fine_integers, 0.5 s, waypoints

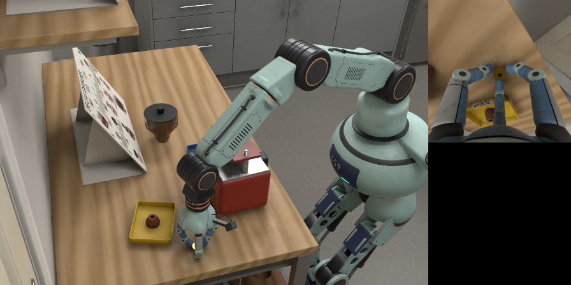R 595 145 16, 0 0 -100, 97 22 0, 24, tips 0 -20 147, 18 10 147, -17 10 147. Base. Camera 895 928 1002, -31 -73 -61, -92 38 2
59542,14519,1574,19563,24560,-18,2428,0,-1978,14680,1806,1029,14673,-1708,1012,14675,0,0,0

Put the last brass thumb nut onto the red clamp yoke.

58237,13975,8574,12000,28977,-64,640,0,-1077,14297,723,373,14226,-672,397,14150,-7,-1,0
